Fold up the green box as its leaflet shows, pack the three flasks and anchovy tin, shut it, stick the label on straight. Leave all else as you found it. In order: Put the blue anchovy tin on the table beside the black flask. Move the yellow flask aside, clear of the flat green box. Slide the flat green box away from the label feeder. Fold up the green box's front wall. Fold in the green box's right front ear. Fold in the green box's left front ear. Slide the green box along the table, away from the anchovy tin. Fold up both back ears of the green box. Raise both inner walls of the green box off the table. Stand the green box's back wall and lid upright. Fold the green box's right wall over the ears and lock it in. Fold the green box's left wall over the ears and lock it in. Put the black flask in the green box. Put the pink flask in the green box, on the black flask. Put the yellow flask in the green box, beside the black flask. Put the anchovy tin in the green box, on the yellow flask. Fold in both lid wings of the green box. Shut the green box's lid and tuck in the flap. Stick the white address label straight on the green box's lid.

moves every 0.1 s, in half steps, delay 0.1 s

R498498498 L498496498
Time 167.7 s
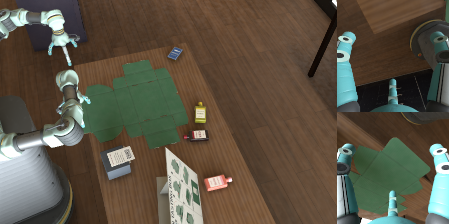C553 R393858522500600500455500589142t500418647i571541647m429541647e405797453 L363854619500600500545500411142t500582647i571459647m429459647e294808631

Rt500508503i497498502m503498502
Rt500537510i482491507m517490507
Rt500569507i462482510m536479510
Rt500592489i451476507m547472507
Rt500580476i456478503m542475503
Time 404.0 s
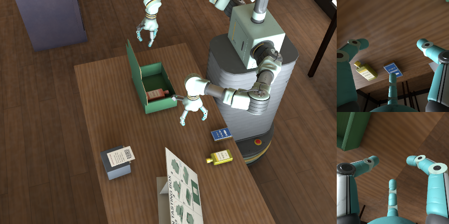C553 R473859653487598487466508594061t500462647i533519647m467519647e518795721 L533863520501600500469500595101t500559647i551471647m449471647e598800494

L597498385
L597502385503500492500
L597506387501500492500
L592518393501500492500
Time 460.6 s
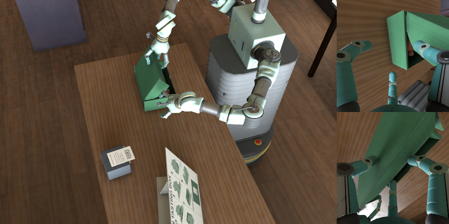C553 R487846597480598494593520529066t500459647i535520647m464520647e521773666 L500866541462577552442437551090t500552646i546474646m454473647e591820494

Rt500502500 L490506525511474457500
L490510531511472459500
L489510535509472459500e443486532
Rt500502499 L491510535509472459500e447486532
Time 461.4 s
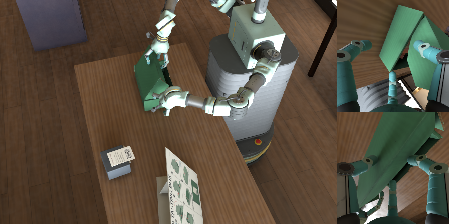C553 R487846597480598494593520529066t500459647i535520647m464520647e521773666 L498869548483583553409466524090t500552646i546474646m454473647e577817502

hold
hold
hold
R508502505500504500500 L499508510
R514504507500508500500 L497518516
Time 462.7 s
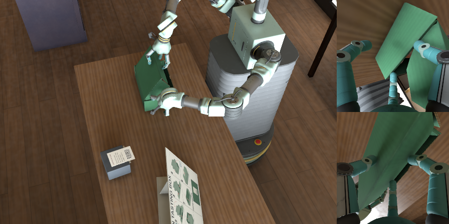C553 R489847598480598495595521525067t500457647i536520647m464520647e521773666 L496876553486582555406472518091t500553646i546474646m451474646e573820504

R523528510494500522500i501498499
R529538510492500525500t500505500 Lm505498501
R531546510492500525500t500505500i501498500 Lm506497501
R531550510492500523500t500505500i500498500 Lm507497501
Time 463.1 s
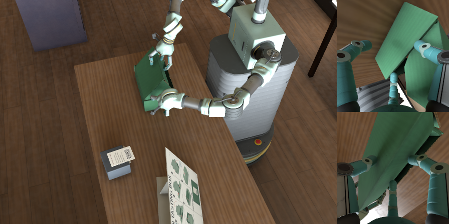C553 R492851599471595493592530524067t500458646i536520646m464521647e522771668 L496876553485582556406471518091t500553646i546474646m451475646e573821504

R529554510494500524500
R525556510494500522500t500505499i499498500e502500474 Lm508496502
R523556510494500524500m501499499 Lt500500501
R521554508494500522500m501498499 Lm509496502
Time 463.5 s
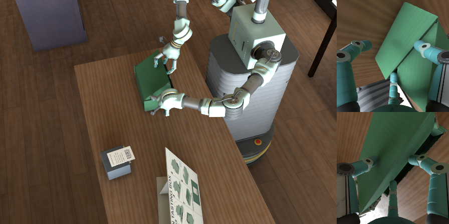C553 R496859600456589489587545522066t500460646i537521646m464522647e523770666 L496876553485582556406471518091t500553646i546474646m451475646e573821504

R516542505495500516500t500503500i498497500 Lm510496501
Rt500502500
Lm510495500
Rt500501500m500498500 Lm511495500
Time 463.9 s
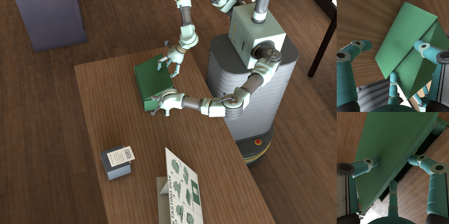C553 R499865601449585487582553521065t500461646i536521647m465521646e523771663 L496876553485582556406471517091t500553647i546474646m452475647e573821504

hold
Rt500501501m500497500 L502516504494502500500m512495500
R500500502503500492500t500501501i498497500
R502496504506500478500t500501501
R506494504509500467500t500501500i498497500 Lm513495500
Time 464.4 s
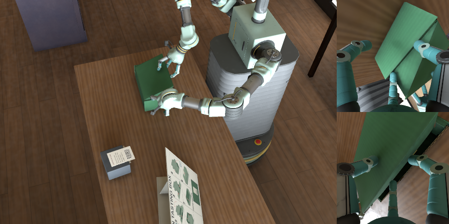C553 R499865601450586488583552521066t500460647i536520647m465521646e523771663 L496876553485582556406471517091t500553647i546474646m452474647e573821504

R508494505511500457500i498497500
R510496505512500453500 Lm514495500
R512498505512500451500
R514502505512500451500m500499501 Lm515495500
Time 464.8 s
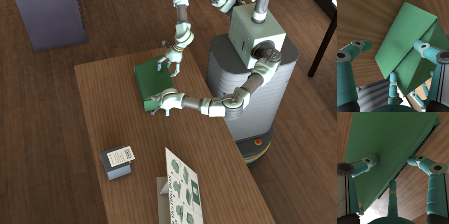C553 R500865601466594492591535523065t500458647i534519647m465519646e521773666 L496876553485582556406471517091t500553647i546474646m452474647e573821504

R516508505512500453500i501502500m500501501 Lt500501499
R518514505509500457500t500504499m500502500
R518518503509500461500t500505499 Lm516495500
R516522503506500468500t500505499 L502516502t500501500
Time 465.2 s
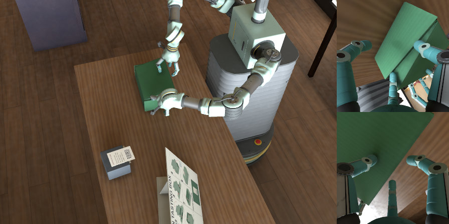C553 R503865602490599498596511525065t500457647i534519647m465519647e517778667 L496876553486582556406472517091t500553646i546474646m452474646e573821504

R512524503506500476500i501501500 Lm516495500
R510524503503500484500t500504500 Lm516495500
R508522503503500488500 Lt500500501
R504518502 Lm517495500
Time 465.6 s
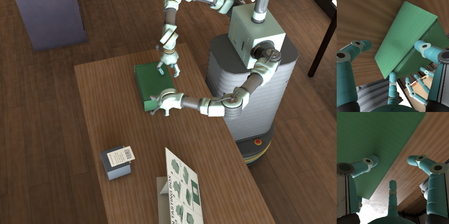C553 R505869602504600501597496525065t500460646i535520647m465520646e515783666 L496876553486582556406472518091t500554646i546474646m453473646e573820505

Rt500501500
R502508502
Lt500499500m517495500
Rt500499500
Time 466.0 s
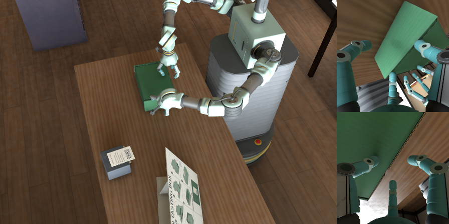C553 R505871602506600502597493525064t500461647i535520647m465520646e514785665 L496876553486582556406472518091t500554647i546474646m453473646e573820505

hold
Lm518495500
Rt500499500 Lt500498500
R500498500 L502514500
R500482500t500498500 L504500496
R500464500 L505480490
R502440500 L508454479
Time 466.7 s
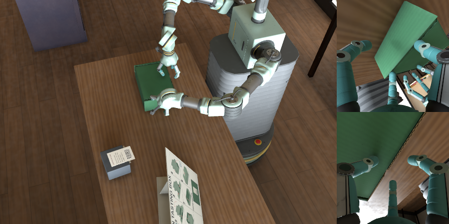C553 R505871603507600502597493525065t500460646i535520647m465520646e514785665 L496875553487582556405473518090t500553647i546474646m454473647e572820505

R504422502 L513426467t500501500m513498499
R504406502 L515398457t500501500m492503500
R504402504 L518390451m487503500
R502424502 L513414461m487503500
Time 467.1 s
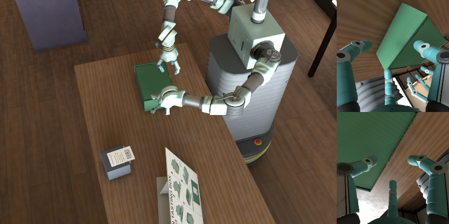C553 R505861602507600502597493525066t500459646i535520647m465520646e517780667 L497867549486583554406472519084t500553647i546474646m468470647e575815503

R502454502 Lm492502500
L505480492
hold
L502496502
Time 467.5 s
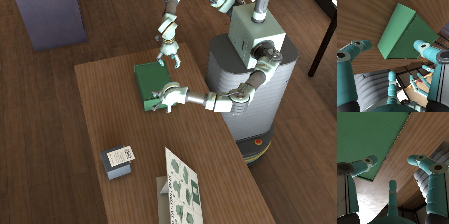C553 R505852602507600502597493525066t500459646i535520647m465520646e519775667 L499857544486583554406472519089t500553647i546474646m455473647e577810502

hold
hold
hold
L502496504
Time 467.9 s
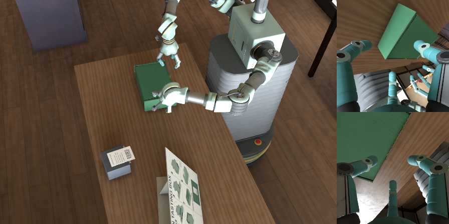C553 R505852602507600502597493525066t500459646i535520647m465520646e519775667 L499856543486583554406472519089t500553647i546474646m455473647e577810502

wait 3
L500496506502500502500
L495496510504502506500
L489494515507504513500e496508502
L483492519511506519500e494508502
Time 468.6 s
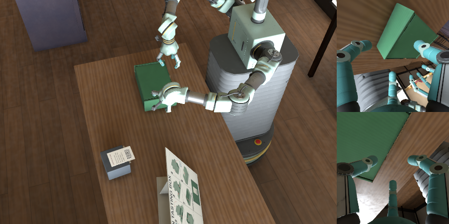C553 R505852602507600502597493525066t500459646i535520647m465520646e519775667 L498856544485582555406470519089t500553647i546474646m455473647e577810502

L474490524514508525500e500512500
L468484528516508533500e500514498
L460480529519506540500e502520496
L454474529521504544500e502522496
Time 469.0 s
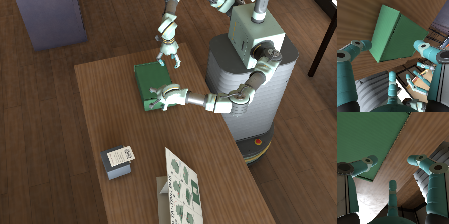C553 R505852602507600502597493525066t500459646i535520647m465520646e519775667 L493854548475574563414454520089t500553647i546474646m455473647e578812502

L448468526524500550500e502528494
L442462524524498554500e500528496
L439454515524492558500e502530494
L435448505524486560500e504530494
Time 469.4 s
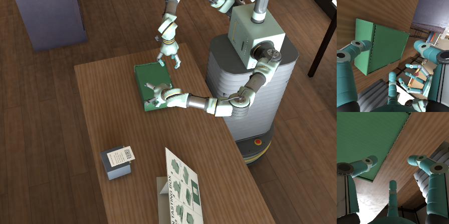C553 R505852602507600502597493525066t500459646i535520647m465520646e519775667 L485850552459558570427433514089t500553647i546474646m455473647e579815501

Re500500494 L432446491522478560500e509534493
L432446475520470560500e511532493
L433448457516462555500e513538491
L436454439512454551500e511538491
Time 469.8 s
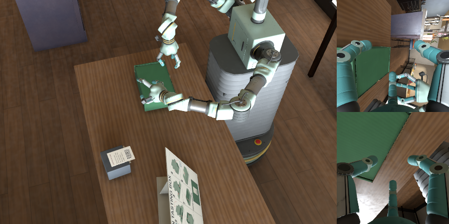C553 R505852602507600502597493525066t500459646i535520647m465520646e520775667 L473841550436533570452412498089t500553647i546474646m455473647e581819499

L442462421509446545500e513536491
L449474406505442538500e517536491
L458488393502438530500e513534493
L467504383498436522500
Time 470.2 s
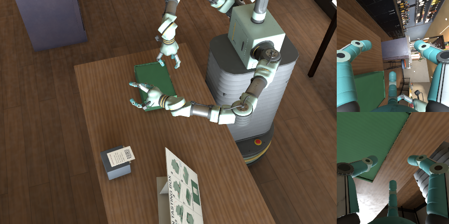C553 R505852602507600502597493525066t500459646i535520647m465520646e520775667 L462835535412510546479404482089t500553647i546474646m455473647e584825497

L479518376495434514500
L491534373492434503500e512530495
L503546376488436495500e514528495
L515556383487440487500e510532497
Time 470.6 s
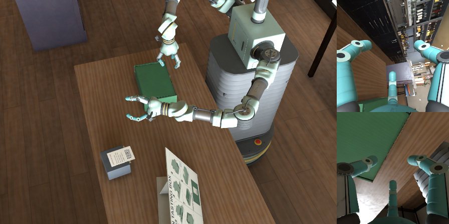C553 R505852602507600502597493525066t500459646i535520647m465520646e520775667 L459838517402506517491402480089t500553647i546474646m455473647e586828496

L524566391487446481500e510526497
L531568402488452477500e512524497
L536568414488456473500e508520499
L540566425488462473500e508518499
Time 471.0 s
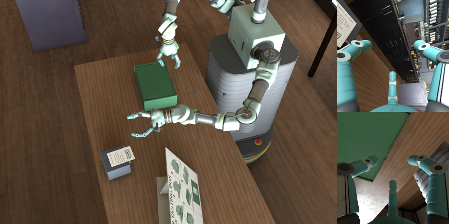C553 R505852602507600502597493525066t500459646i535520647m465520646e520775667 L463850497403517485485402484089t500553647i546474646m455473647e590833495

L541560437488468473500e508514499
L538554449490474475500e504514500
L535544462492480477500e502510500
L528534472493484481500e498508502
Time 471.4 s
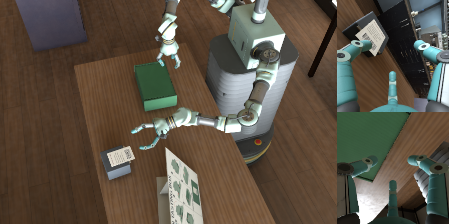C553 R505852602507600502597493525066t500459646i535520647m465520646e520775667 L468859487409528470475404486089t500553647i546474646m455473647e591835494

L521524482495490486500e498506502
hold
L508504497
hold
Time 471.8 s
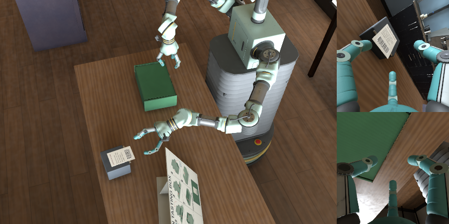C553 R505852602507600502597493525066t500459646i535520647m465520646e520774667 L472864484413534464468406487089t500553647i546474646m455473647e592836494

hold
hold
L500502502500498502500t500497500i497502501m502502500
L498506502t500488500i489506500m510506500
L498512502498498504500
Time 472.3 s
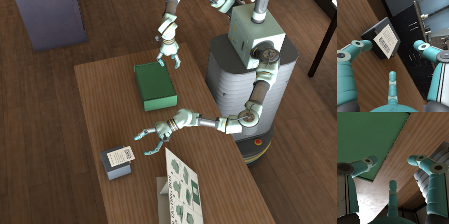C553 R505852602507600502597493525066t500459646i535520647m465520646e520775667 L472864484413534464469406487087t500552647i545475647m455474647e592836494

L498514502498500504500t500488500i490506500m510506500
L498516502498500506500t500488500i490506500m511506500
L498516502t500488500i490506500m511506500
L498514500498500506500t500487500i489506500m511506500
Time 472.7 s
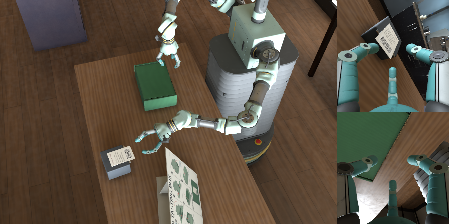C553 R505852602507600502597493525066t500459646i535520647m465520646e520775667 L471867484413532463471405488057t500536647i532482647m468481647e592838495

L498514500t500489500i489506500m511506500
L498514500498498506500t500494498i494503498m507504498
L498514502t500497500i498501500m503502500
L498516502498498506500t500496499i496502499m505503498
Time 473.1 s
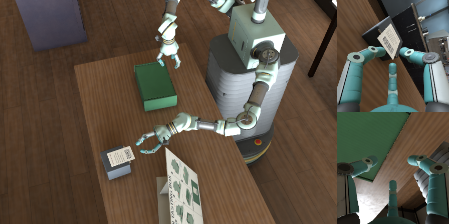C553 R505852602507600502597493525066t500459646i535520647m465520646e520775667 L470869483412529462473404488032t500524646i521488646m479488646e592841495

L498514500t500490497i488507496m512507495
L498516500498500506500t500499499i498501499m502502499
L496514500t500502501i501499501m498499501
L498516502498500504500m494497503
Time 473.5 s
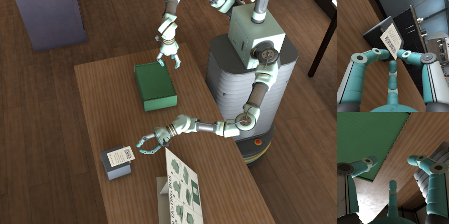C553 R505852602507600502597493525066t500459646i535520647m465520646e520774667 L470873483411526462476403489022t500520645i517490645m484491644e591845497

L496514502498500504500
L498514500498498506500
L498514500
hold
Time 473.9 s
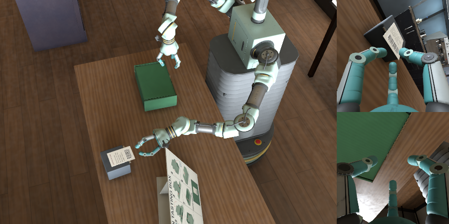C553 R505852602507600502597493525066t500459646i535520647m465520646e520775667 L469875482411524461478403490028t500522646i519489646m481489646e591847498

hold
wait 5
L500494502
hold
hold
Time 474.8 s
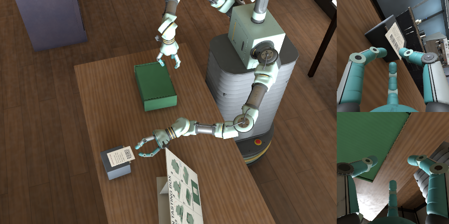C553 R505852602507600502597493525066t500459646i535520647m465520646e520775667 L469876482411523461479403490028t500522646i519489646m481489646e590849498

hold
L492498497498500502500
L482498493
L473500488498502502500
L469500488
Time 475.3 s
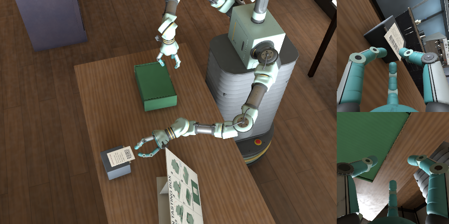C553 R505852602507600502597493525066t500459646i535520647m465520646e520775667 L467876482411522461480403491028t500522646i519489646m481489646e589849499

L467500487500502502500
L469500490500502502500
L479498492
hold
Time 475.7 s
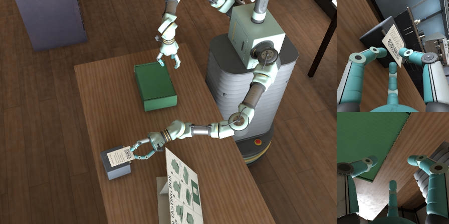C553 R505852602507600502597493525066t500459646i535520647m465520646e520775667 L462877479410522461480402491028t500522646i519489646m481489646e585850501

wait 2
L502494502
hold
Lt500495500i497502500m504502500
hold
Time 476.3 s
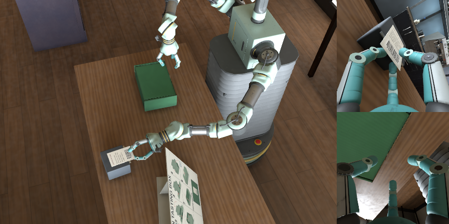C553 R505852602507600502597493525066t500459646i535520647m465520646e520774667 L461877479410521462481402491028t500522646i519489646m481489646e583850502

Lt500495500i496502500
Lt500495500i496502500m504502500
Lt500495500i496502500m504502500
Lt500495500i496502500m504502500
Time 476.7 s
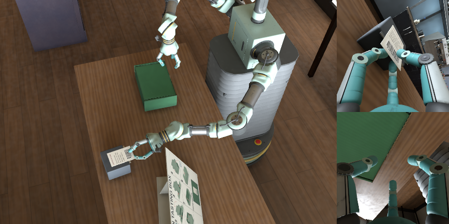C553 R505852602507600502597493525066t500459646i535520647m465520646e520774667 L461877479410521462481402491019t500516647i515491646m485491646e583850502

Lt500495500i496503500m504502500
Lt500495500i496503500m504503500
Lt500495500i496503500m504503500
Lt500495500i496502500m504503500
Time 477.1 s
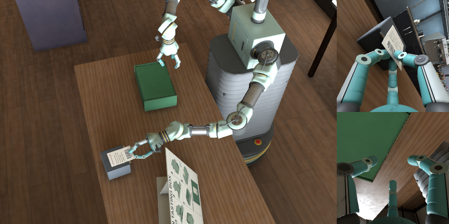C553 R505852602507600502597493525066t500459646i535520647m465520646e520774667 L461877479410521462481402491006t500509647i510494647m490494647e583850502

Lt500500499i496503500m505503500
Lt500501499i500500499m505503499
Lt500495498i496503498m504503498
Lt500488495i489507493m511506492
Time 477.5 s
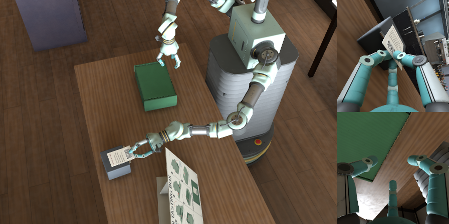C553 R505852602507600502597493525066t500459646i535520647m465520646e520774667 L461877479410521462481402491003t500510647i508495647m492495648e583850502

Lt500482491i483510488m518510486
Lt500482490i481512486m520512485
hold
Lm518512486
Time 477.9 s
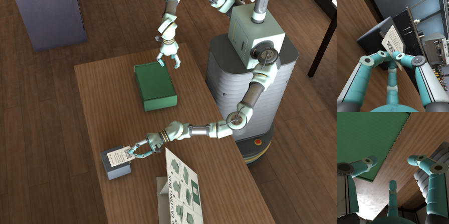C553 R505852602507600502597493525066t500459646i535520647m465520646e520774667 L460877479410521462481402491000t500507646i506495645m495495646e583850502

hold
hold
L504488502
L504478502
